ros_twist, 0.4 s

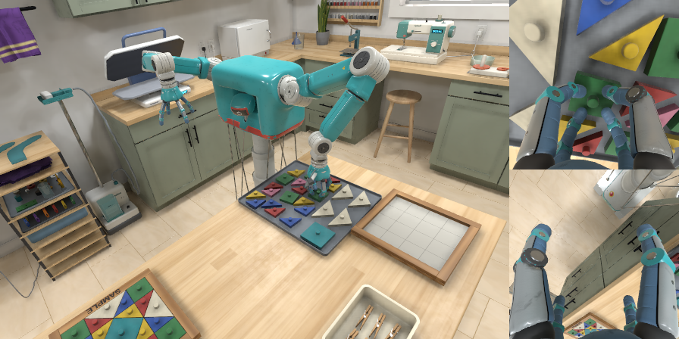R 417 -40 297, 0 0 -100, 0 100 0, 126, tips 0 -73 123, 72 0 123, 0 72 123, -72 0 123. L 173 493 28, 0 0 -100, 89 -46 0, 32, tips 0 22 123, 23 0 123, 0 -23 123, -23 0 123. Base. Camera 922 1034 766, -53 -64 -56, -73 68 -10

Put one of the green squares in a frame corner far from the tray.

right_twist: {linear: {x: 0.000, y: 0.000, z: 0.000}, angular: {x: 0.00, y: 0.00, z: 0.00}}
right_gripper: {position: 0.126}
right_thumb: {thumb_x: 0.000, thumb_y: 0.000, thumb_z: 0.000}
right_index: {index_x: 0.000, index_y: 0.000, index_z: 0.000}
right_middle: {middle_x: 0.000, middle_y: 0.000, middle_z: 0.000}
right_ring: {ring_x: 0.000, ring_y: 0.000, ring_z: 0.000}
left_twist: {linear: {x: -0.001, y: -0.001, z: 0.003}, angular: {x: 0.00, y: 0.00, z: 0.00}}
left_gripper: {position: 0.016}
left_thumb: {thumb_x: 0.000, thumb_y: -0.016, thumb_z: -0.001}
left_index: {index_x: -0.016, index_y: 0.000, index_z: -0.001}
left_middle: {middle_x: 0.000, middle_y: 0.017, middle_z: -0.002}
left_ring: {ring_x: 0.015, ring_y: 0.000, ring_z: 0.000}
cmd_vel: {linear: {x: 0.000, y: 0.000}, angular: {z: 0.000}}
